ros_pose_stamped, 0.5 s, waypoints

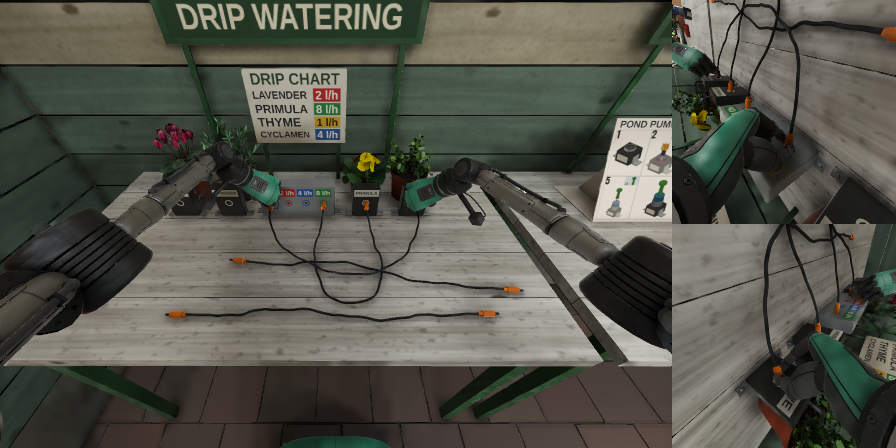R 689 -244 63, 69 -18 -70, -11 93 -35, 0, tips 18 38 123, 16 59 126, 7 46 62, -10 44 56, -22 42 51. L 699 199 66, 61 13 -79, 23 92 33, 0, tips 23 -46 121, 16 -66 127, 7 -45 63, -10 -43 56, -22 -42 51. Base. Head 0 40. Camera 104 -1 540, 73 0 -69, -1 -100 0
right_pose: {position: {x: 0.6887, y: -0.2437, z: 0.0632}, orientation: {x: -0.117, y: 0.915, z: -0.145, w: 0.357}}
right_gripper: {position: 0.0000}
right_thumb: {thumb_x: 0.0176, thumb_y: 0.0382, thumb_z: 0.1233}
right_index: {index_x: 0.0157, index_y: 0.0586, index_z: 0.1257}
right_middle: {middle_x: 0.0069, middle_y: 0.0457, middle_z: 0.0625}
right_ring: {ring_x: -0.0099, ring_y: 0.0436, ring_z: 0.0558}
right_little: {little_x: -0.0219, little_y: 0.0424, little_z: 0.0509}
left_pose: {position: {x: 0.6989, y: 0.1991, z: 0.0665}, orientation: {x: 0.163, y: 0.931, z: 0.123, w: 0.304}}
left_gripper: {position: 0.0000}
left_thumb: {thumb_x: 0.0226, thumb_y: -0.0459, thumb_z: 0.1209}
left_index: {index_x: 0.0159, index_y: -0.0657, index_z: 0.1270}
left_middle: {middle_x: 0.0065, middle_y: -0.0453, middle_z: 0.0628}
left_ring: {ring_x: -0.0099, ring_y: -0.0426, ring_z: 0.0563}
left_little: {little_x: -0.0223, little_y: -0.0417, little_z: 0.0509}
base: {forward: 0.0000, left: 0.0000, turn_left: 0.000}
head: {pan: -0.005, tilt: 0.706}

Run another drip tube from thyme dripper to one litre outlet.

right_pose: {position: {x: 0.6842, y: -0.2419, z: 0.0615}, orientation: {x: -0.117, y: 0.916, z: -0.145, w: 0.355}}
right_thumb: {thumb_x: 0.0206, thumb_y: 0.0538, thumb_z: 0.1169}
right_index: {index_x: 0.0183, index_y: 0.0409, index_z: 0.1187}
right_middle: {middle_x: 0.0069, middle_y: 0.0457, middle_z: 0.0626}
right_ring: {ring_x: -0.0100, ring_y: 0.0438, ring_z: 0.0557}
right_little: {little_x: -0.0215, little_y: 0.0424, little_z: 0.0510}
left_pose: {position: {x: 0.6921, y: 0.1927, z: 0.0627}, orientation: {x: 0.156, y: 0.929, z: 0.131, w: 0.310}}
left_thumb: {thumb_x: 0.0176, thumb_y: -0.0546, thumb_z: 0.1176}
left_index: {index_x: 0.0189, index_y: -0.0390, index_z: 0.1189}
left_ring: {ring_x: -0.0099, ring_y: -0.0431, ring_z: 0.0558}
left_little: {little_x: -0.0217, little_y: -0.0420, little_z: 0.0516}
base: {forward: 0.0008, left: 0.0002, turn_left: 0.000}
